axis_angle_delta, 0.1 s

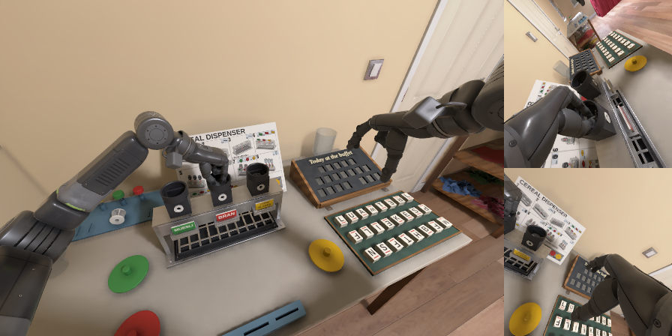R 491 -194 343, 16 5 -99, 92 36 17, 89, tips 15 -6 125, 24 98 126, 6 99 126, -10 40 66, -22 39 59. L 513 163 217, 5 -6 -100, -56 83 -7, 0, tips 15 -39 124, 17 -52 126, 6 -45 62, -10 -43 56, -22 -42 51. Base. Head 8 32. Camera 123 12 571, 80 11 -59, 13 -99 -1

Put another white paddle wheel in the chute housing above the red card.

right position: 0.0 0.0 0.0; thumb: 0.0 0.0 0.0; index: 0.0 0.1 0.0; middle: 0.0 0.1 0.0; ring: 0.0 0.0 0.0; little: 0.0 0.0 0.0
left position: 0.0 0.1 -0.1; thumb: 0.1 -0.6 -0.1; index: 0.1 0.6 -0.2; middle: 0.0 0.0 0.0; ring: 0.0 0.1 0.0; little: 0.0 0.0 0.0
